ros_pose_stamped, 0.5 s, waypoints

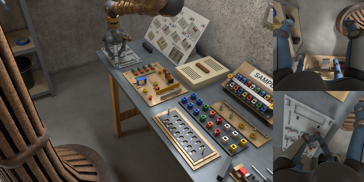R 579 -19 43, 0 -1 -100, -67 74 0, 0, tips 0 -8 179, 134 0 167, 0 9 179, -135 0 167. L 293 654 277, 0 0 -100, 39 -92 0, 195, tips 0 110 179, 110 0 179, 0 -110 179, -110 0 179. Base. Camera -300 -779 788, 61 43 -66, 57 -82 0
right_pose: {position: {x: 0.5787, y: -0.0191, z: 0.0435}, orientation: {x: 0.359, y: -0.934, z: 0.003, w: 0.001}}
right_gripper: {position: 0.0000}
right_thumb: {thumb_x: 0.0000, thumb_y: -0.0075, thumb_z: 0.1792}
right_index: {index_x: 0.1337, index_y: 0.0000, index_z: 0.1665}
right_middle: {middle_x: 0.0001, middle_y: 0.0088, middle_z: 0.1793}
right_ring: {ring_x: -0.1353, ring_y: 0.0000, ring_z: 0.1666}
left_pose: {position: {x: 0.2929, y: 0.6545, z: 0.2766}, orientation: {x: -0.980, y: -0.197, z: 0.001, w: 0.001}}
left_gripper: {position: 0.1954}
left_thumb: {thumb_x: 0.0000, thumb_y: 0.1098, thumb_z: 0.1788}
left_index: {index_x: 0.1098, index_y: 0.0000, index_z: 0.1788}
left_middle: {middle_x: 0.0000, middle_y: -0.1098, middle_z: 0.1788}
left_ring: {ring_x: -0.1098, ring_y: 0.0000, ring_z: 0.1788}
base: {forward: 0.0000, left: 0.0000, turn_left: 0.000}

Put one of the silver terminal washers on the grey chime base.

right_pose: {position: {x: 0.5790, y: -0.0188, z: 0.0411}, orientation: {x: 0.358, y: -0.934, z: 0.002, w: 0.001}}
right_thumb: {thumb_x: 0.0000, thumb_y: -0.0039, thumb_z: 0.1774}
right_index: {index_x: 0.1338, index_y: 0.0000, index_z: 0.1664}
right_middle: {middle_x: 0.0001, middle_y: 0.0034, middle_z: 0.1765}
right_ring: {ring_x: -0.1391, ring_y: 0.0000, ring_z: 0.1634}
left_pose: {position: {x: 0.2930, y: 0.6546, z: 0.2766}, orientation: {x: -0.980, y: -0.197, z: 0.001, w: 0.002}}
